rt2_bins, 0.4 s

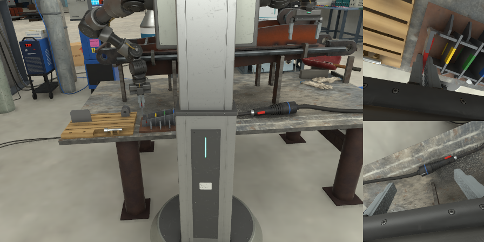R 356 -462 463, 0 0 -100, 0 100 0, 110. L 344 344 123, 0 0 -100, 22 -98 0, 6. Base. Camera -1046 3 678, 90 8 -42, 8 -100 -4

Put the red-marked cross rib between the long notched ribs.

0 128 128 128 128 128 128 0 131 118 99 129 128 116 255 128 128 128
